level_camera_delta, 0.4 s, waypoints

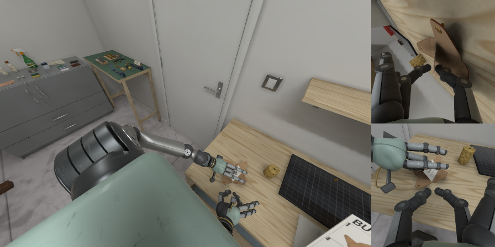R 221 666 155, 48 47 74, 87 -15 -47, 6, tips 0 -13 145, 23 103 129, 0 11 147, -23 103 129. L 269 711 283, 84 53 -10, -36 69 62, 7, tips 0 13 145, 23 -87 141, 0 -12 146, -23 -80 144. Base. Head 48 47. Camera 755, 0 73 68, 100 0 0

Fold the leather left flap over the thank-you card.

R500500500500500500499t500499500i500500500m500500500r500500500 L499499501500500500502t500501500i500486489m500499500r500479487 B500500500 E500500
